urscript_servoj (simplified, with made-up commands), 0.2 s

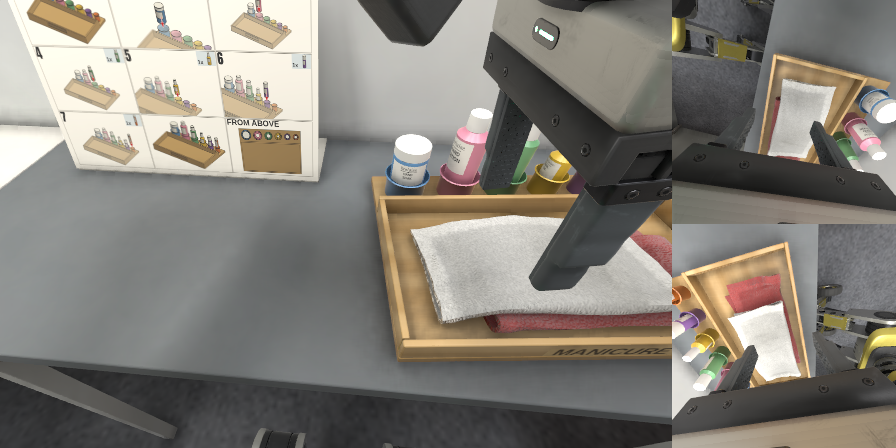R joints 122 78 -83 121 -57 112 -43, 290 -300 164, -1 13 -99, -99 -11 0, 77. L joints 132 3 -91 99 -50 78 11, 268 -99 165, 2 -13 -99, 99 11 0, 77. Torso joints 229. Base. Head 6 47. Camera 119 8 302, 68 7 -73, 10 -100 0
right: servoj([2.1231, 1.3547, -1.4501, 2.1108, -0.9911, 1.9631, -0.7538])
right: rq_move(76)
left: servoj([2.3072, 0.0491, -1.5845, 1.7345, -0.8659, 1.3528, 0.1876])
left: rq_move(76)
set_torso([0.229])
set_base([0.000, 0.000, 0.0000])
set_head([0.1000, 0.8198])

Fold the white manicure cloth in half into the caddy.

right: servoj([2.1231, 1.3533, -1.4495, 2.1091, -0.9906, 1.9643, -0.7538])
left: servoj([2.1990, 0.0449, -1.4833, 1.7325, -0.9689, 1.4430, 0.2565])
set_torso([0.228])
set_base([0.000, 0.000, 0.0001])
set_head([0.0981, 0.8191])
